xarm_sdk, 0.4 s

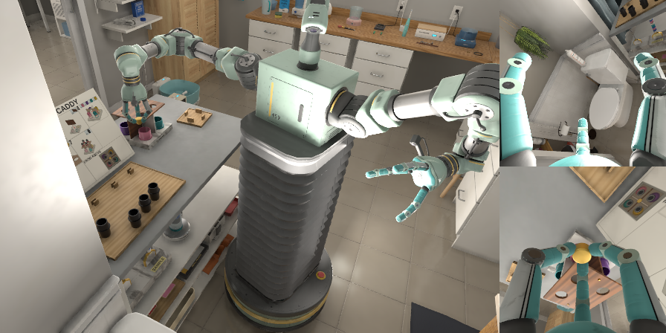R 334 -531 173, 0 0 -100, 47 -88 0, 21, tips 0 -19 146, 15 9 146, -16 9 146. L 198 396 321, 85 -48 -21, -53 -80 -29, 142, tips 0 82 147, 71 -41 147, -71 -41 147. Base. Camera 939 545 897, -60 -50 -63, -66 75 5
right.set_servo_cartesian([333.6, -530.9, 173.3, 179.9, -0.1, 27.8])
right.set_gripper_position(125)
right.move_thumb(0.0, -19.5, 146.0)
right.move_index(15.1, 9.1, 145.6)
right.move_middle(-15.9, 8.8, 146.2)
left.set_servo_cartesian([197.7, 396.0, 320.6, -125.9, -69.1, -85.7])
left.set_gripper_position(850)
left.move_thumb(0.0, 82.0, 146.6)
left.move_index(71.1, -41.1, 146.5)
left.move_middle(-71.1, -41.0, 146.5)
base.move(0.0, 0.0, 0.0)

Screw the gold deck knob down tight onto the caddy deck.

right.set_servo_cartesian([271.0, -628.1, 192.0, 180.0, -0.1, 27.2])
right.set_gripper_position(37)
right.move_thumb(0.0, -7.3, 140.7)
right.move_index(2.1, 1.0, 138.3)
right.move_middle(-1.0, -0.4, 137.9)
left.set_servo_cartesian([197.8, 396.1, 320.5, -125.8, -69.1, -85.8])
